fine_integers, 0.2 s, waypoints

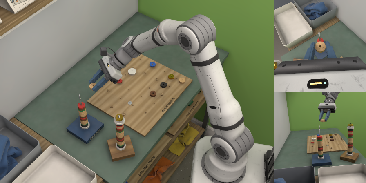R 607 -196 1070, 63 44 -64, 57 -82 1, 30. Base. Camera 242 740 2175, 13 -64 -76, -98 -20 0
60703,-19650,106951,-25197,-7978,-11768,3045,0,0,0

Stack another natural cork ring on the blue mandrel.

63985,-17130,107405,-25242,-8020,-11788,34,-38,-1,-1
